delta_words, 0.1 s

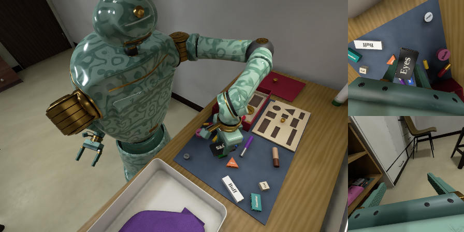R -591 870 467, -33 28 -90, -93 4 36, 110. L 128 544 330, 0 100 0, -24 0 97, 42. Base. Camera 1367, -7 74 66, 100 9 0

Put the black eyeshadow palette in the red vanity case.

R right 0 L right 33 up 4 away 44 ccw 5 close 6 B500500500
